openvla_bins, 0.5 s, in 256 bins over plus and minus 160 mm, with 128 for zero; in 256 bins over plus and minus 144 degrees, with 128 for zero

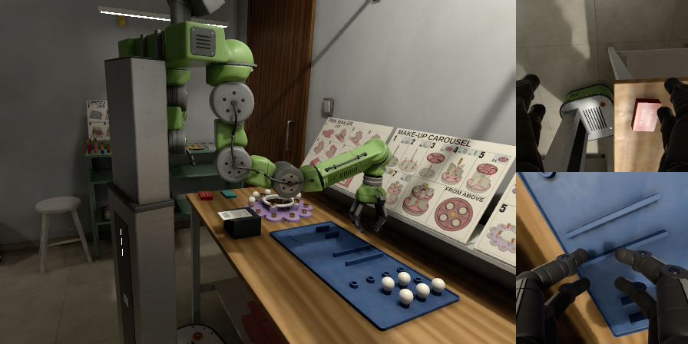R 365 184 1079, -4 97 25, -100 -2 -9, 28, tips 18 -22 147, 18 22 147, -18 22 146, -18 -22 147. L -410 -44 1655, -4 97 25, 94 -5 34, 126, tips 18 74 147, 18 -74 147, -18 -74 147, -18 74 147. Base. Camera 539, 4 -97 -25

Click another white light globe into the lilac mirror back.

152 150 48 128 129 128 56 128 128 128 128 128 128 128 128 128 128 128 128 128 128 128 128 128 128 255 128 128 128 128 128 128 128 128 128 128 128 128 128 128 128
